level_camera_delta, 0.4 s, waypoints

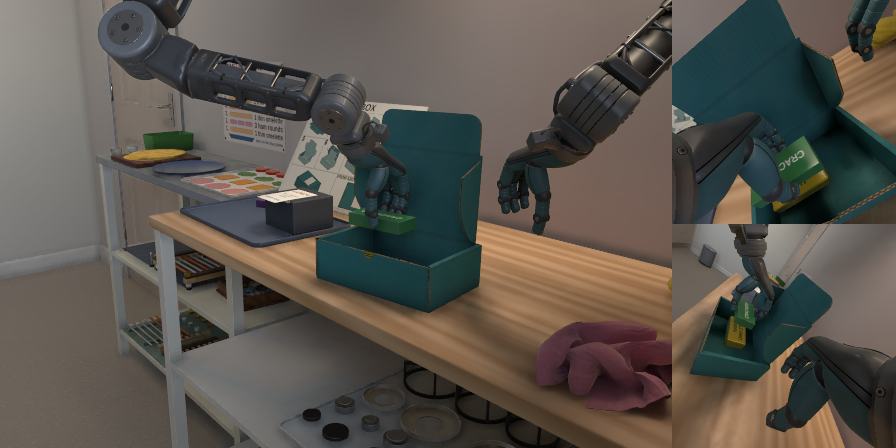R 282 237 911, 3 98 19, -31 -17 94, 60, tips 15 9 125, 21 84 125, 4 84 125, -12 84 122. L 84 273 1035, 0 100 0, -67 0 -75, 45, tips 15 -16 124, 21 -75 125, 4 -76 125, -13 -76 122. Base. Camera 1250, 0 27 96, 100 0 0

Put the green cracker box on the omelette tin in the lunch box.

R500500500500500500501t500500500i500500500m500500500r500500500 L508501511500500500485t500491499i500506499m500502499r500501500 B500500500
